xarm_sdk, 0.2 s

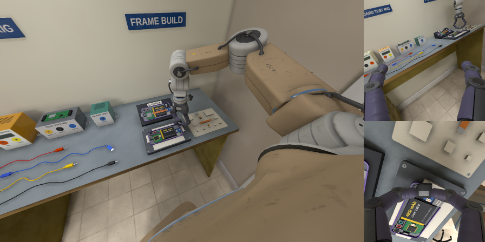R 443 -307 866, 0 0 -100, -99 -15 0, 20, tips 0 -19 130, 0 17 131. L 171 484 980, 72 -70 -7, -69 -68 -25, 126, tips 0 75 146, 0 -74 147. Base. Head -37 45. Camera 87 -47 1331, 56 -42 -71, -60 -80 0
right.set_servo_cartesian([442.9, -307.4, 866.2, -179.8, 0.0, -81.2])
right.set_gripper_position(133)
right.move_thumb(0.0, -19.0, 130.1)
right.move_index(0.0, 17.3, 130.8)
left.set_servo_cartesian([171.0, 483.8, 979.7, -105.4, -74.7, -119.3])
left.set_gripper_position(850)
left.move_thumb(0.0, 74.6, 146.0)
left.move_index(0.0, -74.1, 146.5)
base.move(0.0, 0.0, 0.0)
head.move(-37.1, 45.5)

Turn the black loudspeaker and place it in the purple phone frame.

right.set_servo_cartesian([448.1, -296.0, 862.5, -179.9, 0.0, -90.5])
right.set_gripper_position(32)
right.move_thumb(0.0, -14.9, 128.0)
right.move_index(0.0, 11.5, 127.9)
left.set_servo_cartesian([171.0, 483.6, 979.7, -105.3, -74.7, -119.4])
base.move(0.1, 0.0, 0.0)
head.move(-36.9, 45.5)
